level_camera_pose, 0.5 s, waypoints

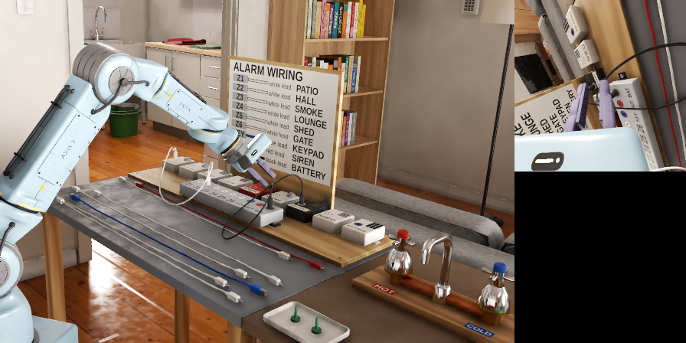R 35 415 1364, 72 70 3, -64 67 -37, 17. Base. Camera 1344, 1 28 96, 100 -4 0
R509604591572570503436567463017 B500500500

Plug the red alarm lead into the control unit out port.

R515605583563578493428561532017
